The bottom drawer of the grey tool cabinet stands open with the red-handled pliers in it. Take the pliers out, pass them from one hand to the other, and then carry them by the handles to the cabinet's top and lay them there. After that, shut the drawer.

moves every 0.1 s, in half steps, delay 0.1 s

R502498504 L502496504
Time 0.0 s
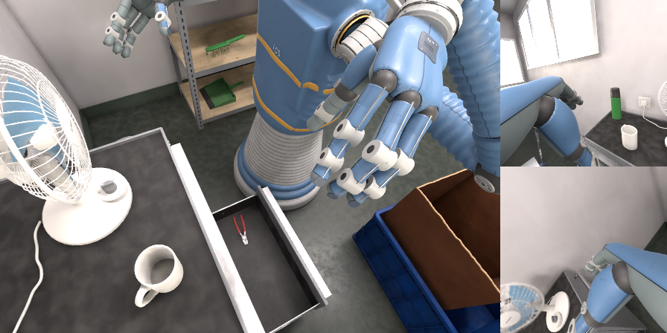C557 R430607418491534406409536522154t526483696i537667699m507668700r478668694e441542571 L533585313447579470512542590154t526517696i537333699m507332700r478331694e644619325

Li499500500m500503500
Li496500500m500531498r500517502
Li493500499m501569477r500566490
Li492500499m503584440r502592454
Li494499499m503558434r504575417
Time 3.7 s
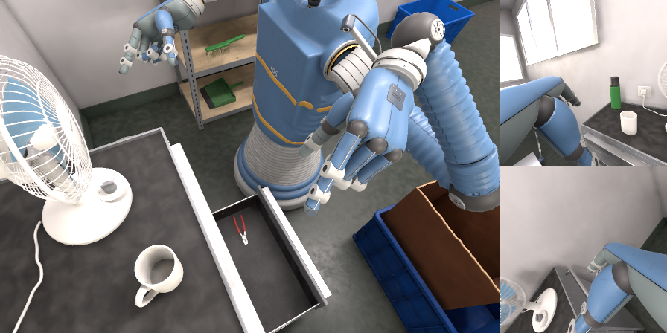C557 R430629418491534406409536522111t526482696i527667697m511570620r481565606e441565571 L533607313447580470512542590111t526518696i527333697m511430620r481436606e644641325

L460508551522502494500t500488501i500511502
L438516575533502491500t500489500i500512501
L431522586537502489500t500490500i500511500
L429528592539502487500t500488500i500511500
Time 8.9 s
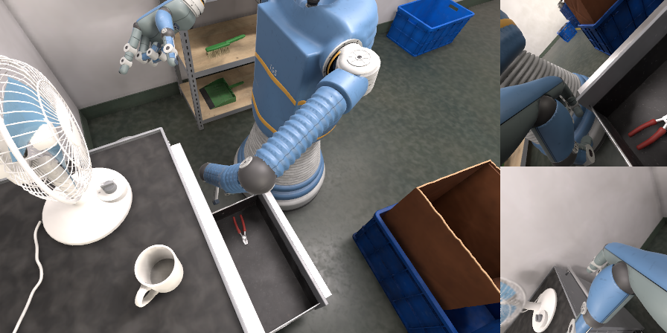C557 R430629418491534406409536522111t526482696i527667697m511570620r481565606e441564570 L498813411495599516405500469033t529466683i529384685m511430620r482436606e513664346

hold
L500496502
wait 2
L504502480498500502500
L507508459496500504500
L513520437493500507500
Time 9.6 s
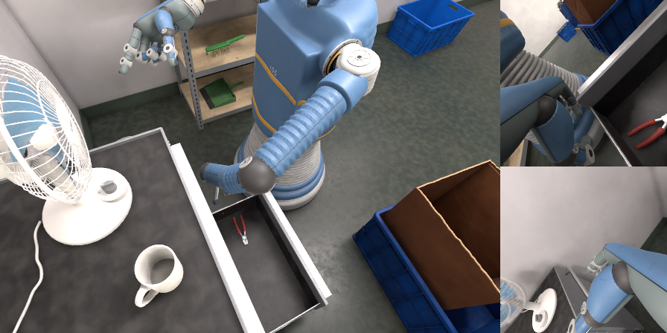C557 R430629418491534406409536522111t526482696i527667697m511570620r481565606e441564570 L498814408494599515405499469033t529466683i529384685m511430620r482436606e514664345

L516532428493498509500
L522546424491498509500
L526556426491500507500
L529566435492500505500
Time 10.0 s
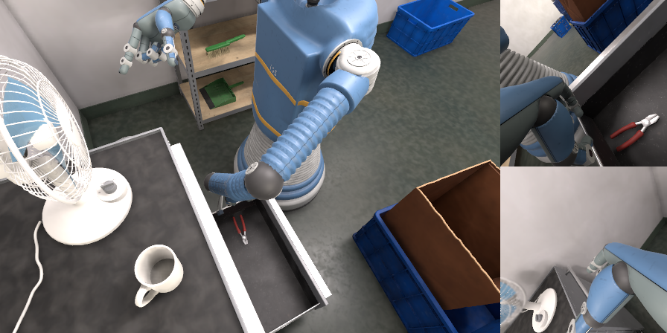C557 R430629418491534406409536522111t526482696i527667697m511570620r481565606e441564570 L501822395489599511405493469033t529466683i529384685m511430620r482436606e519665341

L528572444494500504500
L526578452
L521582456496500502500
L513584461498500498500
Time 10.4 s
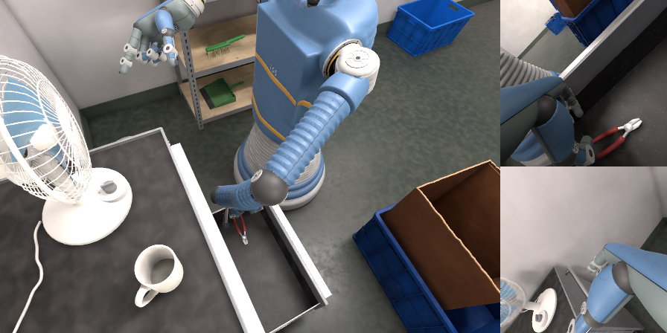C557 R430629418491534407409536522111t526482696i527667697m511570620r481565606e441564570 L505836385488599509405491469033t529466683i529384685m511430620r482436606e523675342

L503586464500500496500
L491582467502500494500
L481576469501500492500
L476564474501500492500
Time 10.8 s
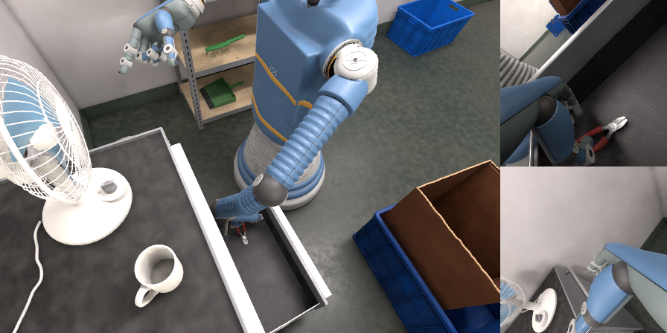C557 R430629418491534407409536522111t526482696i527667697m511570620r481565606e441564570 L505850379492599511405495469033t529466683i529384685m511430620r482436606e524686347

L474554482500500494500
L479542490498500498500
L486532495498500500500
L492518499
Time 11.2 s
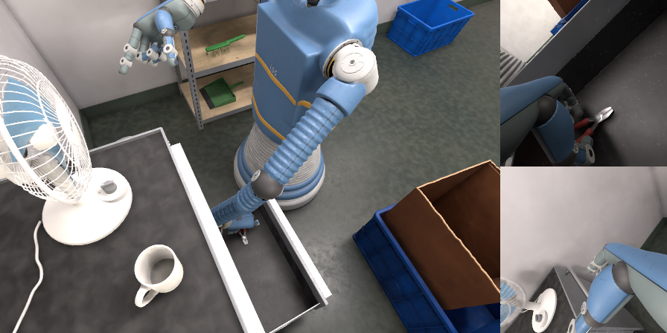C557 R430629418491534407409536522111t526482696i527667697m511570620r481565606e441564570 L502860376497599513405501468033t529465683i529384685m511430620r482436606e524701360

hold
Lt500502501i500502501
Lt500503502
hold
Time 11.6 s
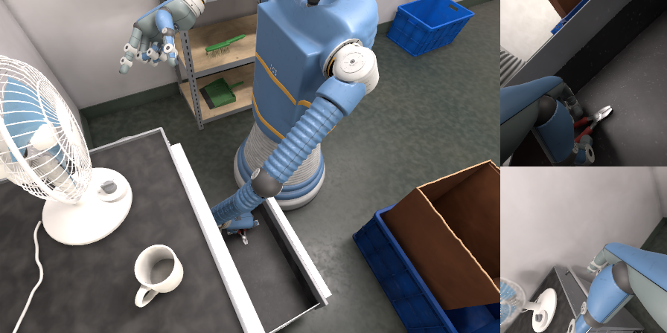C557 R430629418491534406409536522111t526482696i527667697m511570620r481565606e441564570 L502860376498599512405502468032t528464682i529382684m511430620r482436606e523703362

Lt500504502i500503502
L498514500
L498518500t501500498i502507494
Lt502496494
hold
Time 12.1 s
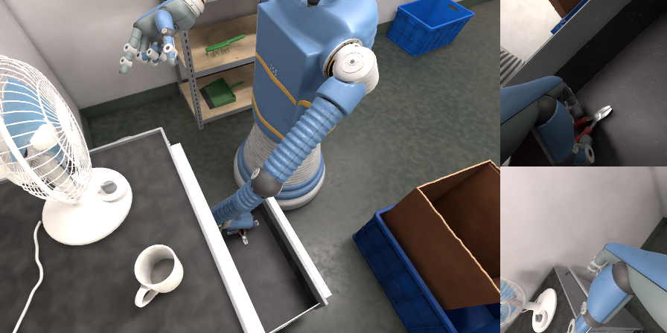C557 R430629418491534406409536522111t526482696i527667697m511570620r481565606e441564570 L501861375497599511405501468027t528462678i530389679m511430620r482436606e523703363

Lt502498498i501503499
Lt500499499i500505500
Lt500498500
L500502500t500502502i500504501
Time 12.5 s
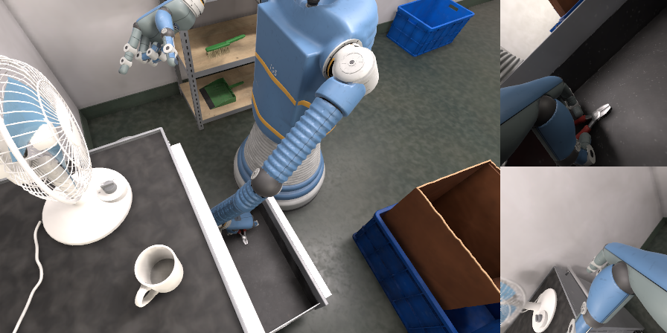C557 R430629418491534406409536522111t526482696i527667697m511570620r481565606e441564570 L501862376497599512405501468025t529461676i531392677m511430620r482436606e523704363

Lt501493500i501506499m500500498r500499498
Lt501484497i502514495m500501495r500500495
Lt503477493i504520491m500501495r500500495
Lm500500495r500500495
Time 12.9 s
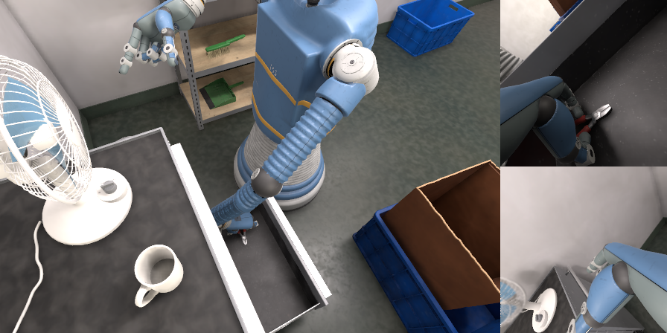C557 R430629418491534406409536522111t526482696i527667697m511570620r481565606e441564570 L501862375497599511405500468021t529459677i531393677m511431616r482435602e523704363

Lt503477492i504522492m500500495r500499495
R500500502500500502500t500504501i500496501 L502500502m500500495r500499495
R488516499499502510500t500511502i500488503 L510488505498502504500m500500495r500499496
R471538494499504518500i500487502 L519472509496502506500m500500495r500499496
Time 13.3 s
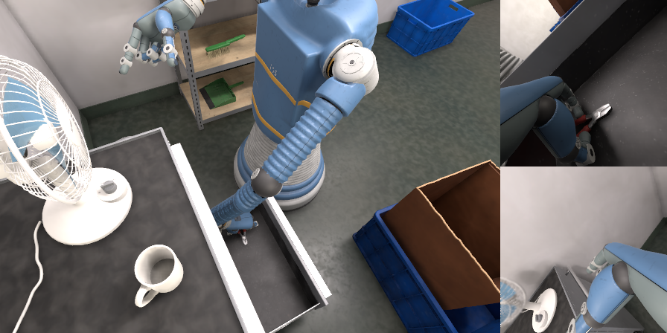C557 R429630418490534407409534522102t527488698i527661699m511570620r481565606e440564570 L501862376496599511405500469021t529459676i532394678m511431609r481434595e523703363

R459564491500508524500t500514501i500485501 L531454516495500508500i503522491m500500495r500499496
R455576492500510528500t500511500i500489500 L536436521495500512500
R459590495502510530500t500509499i500490499 L538414521497500510500m500499497r500498497
R464602497505510532500t499509499i499490499 L532390518499498508500e504392423
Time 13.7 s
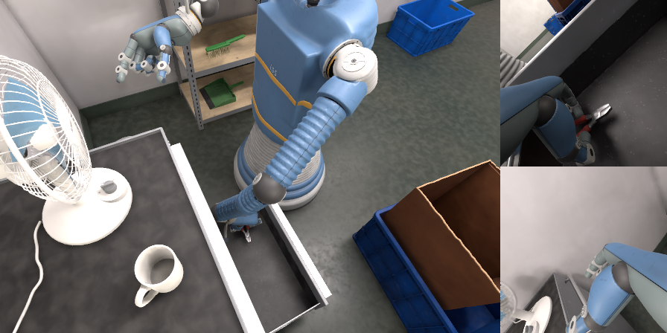C557 R420643416481533407405519526078t527503698i527644700m511570620r481565606e435570557 L507853378489599507405491470021t529458676i531394678m511430604r481433591e525689348

R470614498507510532500t499511500i499488500 L513372509498492506500m500498498
R478622502508510529500t500512500i500486500 L494366502501486508500
R489624507510506527500t500511500i500489500e469578386 L474368504501478510500
R499624512514504525500t500510500i500495500e473580396 L459374509499474512500
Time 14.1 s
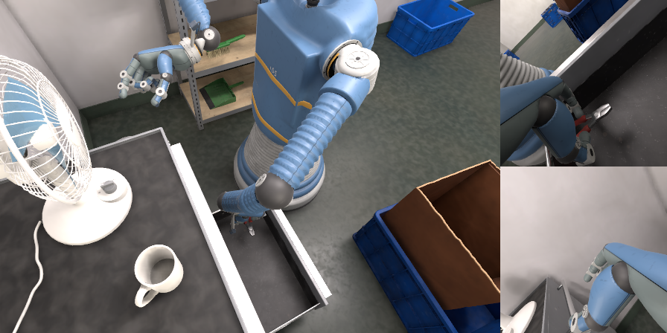C557 R415664416471533410405499530056t526517698i527627699m511570620r481565606e429581538 L507831379480598504409483463022t529458676i531394678m511428602r481431590e527666335

R509622517516500523500t500502500i500496500 L446380524497474514500
R518620523518496523500t501513499i502484498m500500496r500500496 L439388541495480516500
R524616528520494520500t500503500i500499500m499500500r500499500 L436396555495486518500
R531614534522490520500t500507500i500497500m500499500r501500500 L437402567495492518500
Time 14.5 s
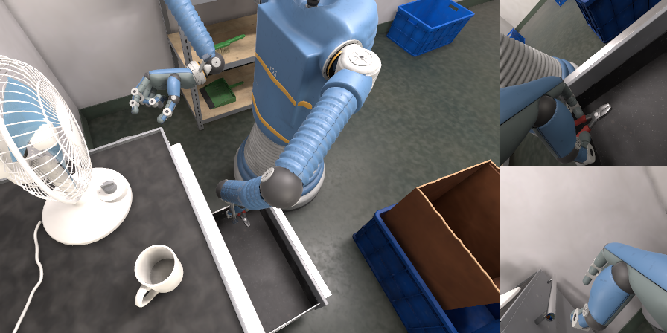C557 R417683419468536412405484528041t527527698i528616699m511570617r481565604e426591525 L497813384471596499416474452022t529458676i531394678m511428602r481431590e527653331

R539610535524486518500t500497500i499508501m500500502r500500502 L442408575495496518500
R545608538526484518500t500498500m500500501r500500501 L442412581495498518500
R549602540527480516500 L445418587497500518500
R552600544529478516500 L445422591497502518500
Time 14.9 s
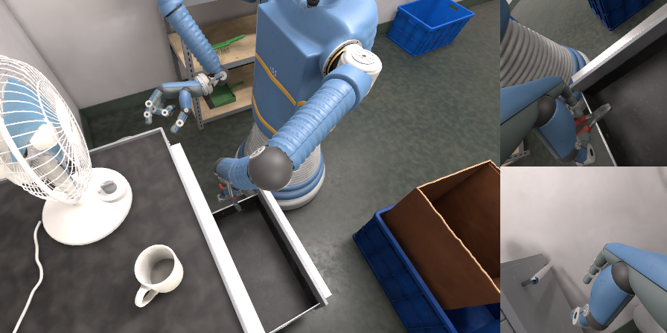C557 R425706426472546416407467513046t527525698i527624700m511570619r481564606e426605510 L485796398458590494422460451022t529458676i531394678m511428602r481431590e517634338

R554594546529476516500 L449426594499502518500
R558590545529476516500 L450430598501500516500
R558586545529474516500 L454440596503494514500
R560580543529472516500 L455448592507490513500
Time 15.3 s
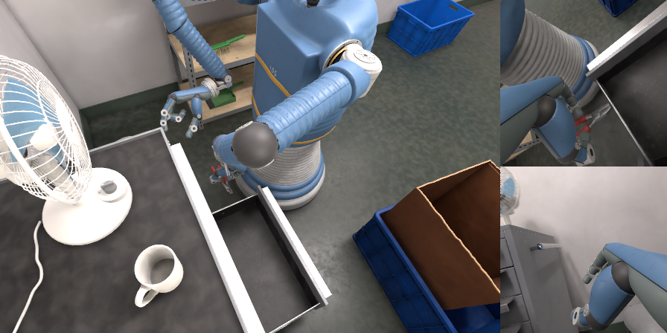C557 R435724434479558421410457492046t527525698i527625700m511570619r481564606e429614500 L475783415449586493427452451022t529458676i531394678m511428602r481431590e508626347

R558576543529472516500 L464464575509484511500
R558572541529472514500 L473478558511482509500
R557572539529472514500 L483492539512480505500
R557570537529470514500e514538475 L490498523512482503500
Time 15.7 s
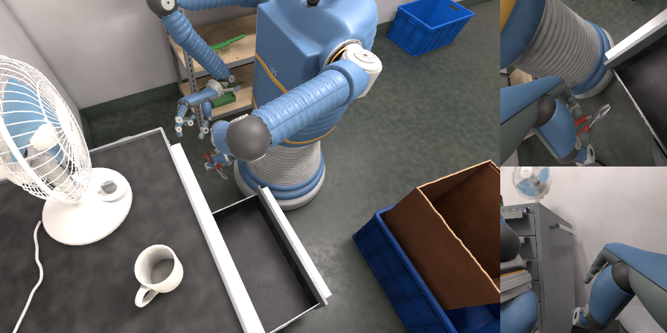C557 R446738442487569429419451468046t527525698i527625700m511570619r481564606e433621491 L469779427445583491436451441022t529458676i531394678m511428602r481431590e506628349

R557568534527470514500e505536486 L497500510510488501500
R553566530527472514500e491536509 L500500504506494502500
R548564524525474512500e496532502
R541560517521476510500e494528504
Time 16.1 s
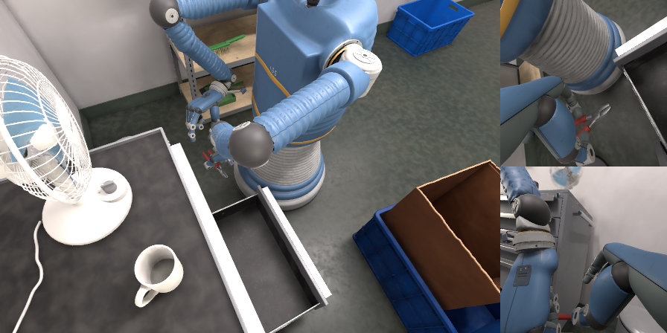C557 R455750447491578438429451449046t527525698i527625700m511570619r481564606e433627489 L468779428445583491440454435022t529458676i531394678m511428602r481431590e507630347

R533556505517480509500e493526507
R522552494513486507500e491524509
R513536491508490503500e495518508
R505518494
